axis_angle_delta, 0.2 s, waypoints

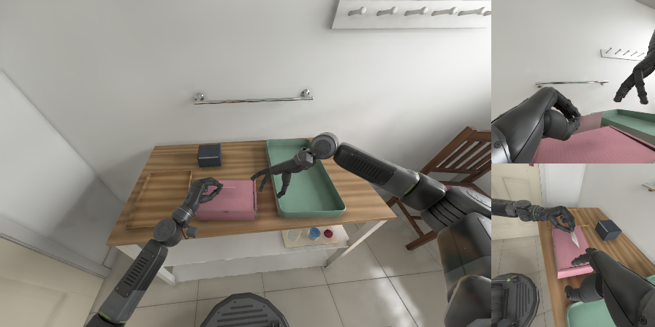R 419 -142 168, -36 15 -92, 62 78 -12, 76, tips 15 33 124, 24 98 126, 4 150 106, -17 142 101, -38 123 85. L 489 59 136, 54 -73 -42, -64 -3 -77, 0, tips 15 -40 123, 23 -51 125, 5 -50 125, -10 -43 56, -22 -42 50. Base. Head -5 42. Camera 87 -8 633, 72 -6 -69, -9 -100 0

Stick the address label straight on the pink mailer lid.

right position: 0.5 0.9 -0.4; rotation: -0.54 -0.69 0.49 2.0; gripper: 7.6; thumb: 0.0 0.0 0.0; index: 0.0 0.1 0.0; middle: 0.0 0.0 0.0; ring: 0.1 0.1 -0.1; little: 0.0 0.0 0.1
left position: 0.1 0.0 -1.1; rotation: 0.60 -0.26 0.76 7.3; thumb: 0.0 -1.5 -0.6; index: -0.2 1.1 -0.5; middle: 0.0 0.8 -0.4; ring: 0.0 0.0 0.0; little: 0.0 0.0 0.0
base: 0.0 0.0 0.0
head: -0.1 -0.1
